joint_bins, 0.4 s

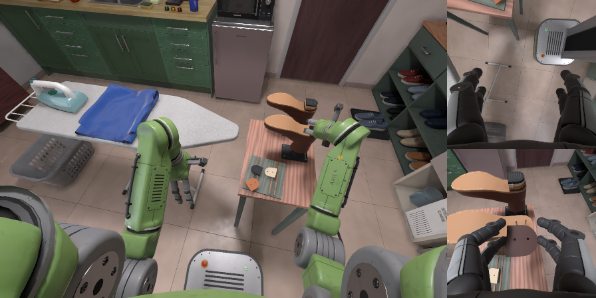R joints 15 -13 51 86 156 93 -121, 614 -326 258, 72 -13 -69, -18 -98 0, 51, tips 18 -33 146, 18 34 146, -18 35 147, -18 -34 147. L joints -3 -57 94 82 119 159 119, 362 150 226, 3 -13 -99, -100 -2 -3, 126, tips 18 74 147, 18 -74 147, -18 -74 147, -18 74 147. Torso joints 738. Base. Camera 104 6 813, 56 5 -83, 9 -100 0

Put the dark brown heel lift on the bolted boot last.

132 129 125 127 137 124 122 104 128 128 128 128 128 128 128 126 127 128 128 128 128 128 128 128 128 128 128 255 128 128 128 128 128 128 128 128 128 128 128 128 128 128 128 128
